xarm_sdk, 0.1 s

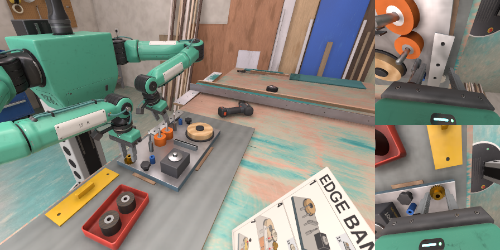R 439 -122 863, 0 0 -100, -100 0 0, 39. L 412 135 885, 5 34 -94, -99 16 0, 58. Base. Camera 891 -487 1317, -41 75 -51, 88 48 -1
right.set_servo_cartesian([439.1, -122.4, 863.3, 179.9, 0.2, -90.3])
right.set_gripper_position(300)
left.set_servo_cartesian([411.6, 135.4, 885.3, 179.7, 20.1, -99.6])
left.set_gripper_position(450)
base.move(0.0, 0.0, 0.0)

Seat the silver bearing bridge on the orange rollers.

right.set_servo_cartesian([439.1, -122.2, 866.5, 180.0, 0.2, -90.3])
left.set_servo_cartesian([410.8, 136.2, 881.6, 179.7, 20.1, -99.6])
